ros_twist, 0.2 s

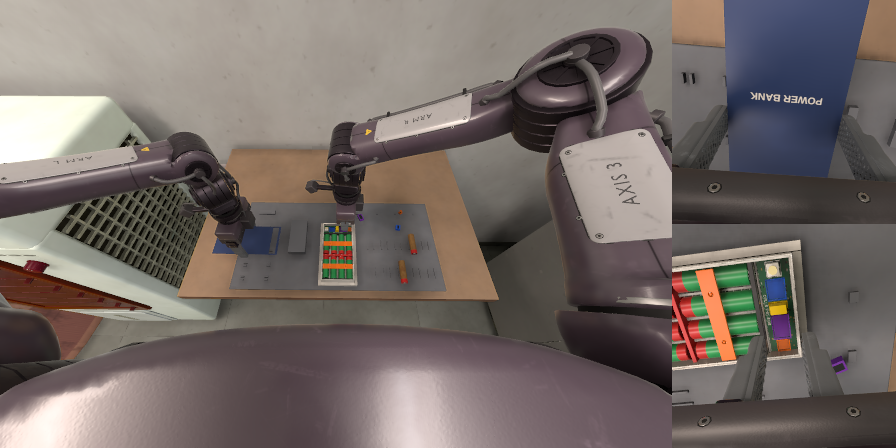R 481 -25 63, 0 0 -100, 100 -4 0, 28. L 422 251 68, 0 0 -100, 100 -2 0, 87. Base. Head 0 58. Camera 124 3 625, 53 0 -85, 0 -100 0

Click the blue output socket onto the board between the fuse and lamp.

right_twist: {linear: {x: 0.014, y: -0.222, z: -0.001}, angular: {x: 0.00, y: 0.00, z: -0.13}}
right_gripper: {position: 0.028}
left_twist: {linear: {x: 0.002, y: -0.002, z: 0.000}, angular: {x: 0.00, y: 0.00, z: 0.00}}
left_gripper: {position: 0.084}
cmd_vel: {linear: {x: 0.000, y: 0.000}, angular: {z: 0.00}}
head: {pan: 0.00, tilt: 0.00}
